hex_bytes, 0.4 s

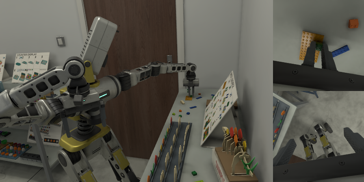R -203 353 654, 0 100 0, -90 0 -43, 110. L 348 627 1533, 0 100 0, 96 0 -28, 15. Base. Camera 651, -3 34 94, 100 10 0

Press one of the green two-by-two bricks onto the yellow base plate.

8008008008008008000008007F884A800800800FFF800800800
